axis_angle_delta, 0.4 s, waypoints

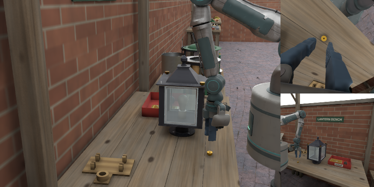R 322 -21 94, 0 0 -100, -46 89 0, 33. Base. Camera 169 1271 684, 34 -90 -29, -94 -35 -1

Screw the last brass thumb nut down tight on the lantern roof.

position: 0.0 -0.4 -8.3; rotation: -0.02 -0.06 1.00 6.5
base: 0.0 0.0 0.0
